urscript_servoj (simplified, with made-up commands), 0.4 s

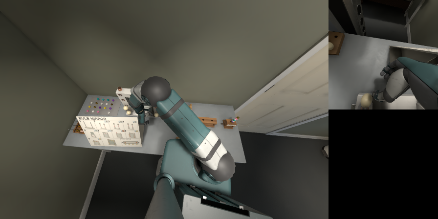R joints -60 56 95 41 -92, 317 374 143, 46 -41 -79, -76 28 -58, 46, tips 15 16 124, 21 77 125, 4 77 126. Torso joints 796. Base. Head 12 62. Camera 3 187 949, 46 10 -88, 22 -98 0
servoj([-1.0447, 0.9706, 1.6517, 0.7082, -1.6113])
rq_move(134)
set_thumb([0.015, 0.016, 0.124])
set_index([0.021, 0.077, 0.125])
set_middle([0.004, 0.077, 0.126])
set_torso([0.796])
set_base([0.000, 0.000, 0.0000])
set_head([0.2179, 1.0824])

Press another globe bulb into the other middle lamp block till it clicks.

servoj([-0.9980, 0.9789, 1.7969, 0.7923, -1.7484])
rq_move(135)
set_index([0.021, 0.076, 0.125])
set_base([0.000, 0.000, 0.0002])
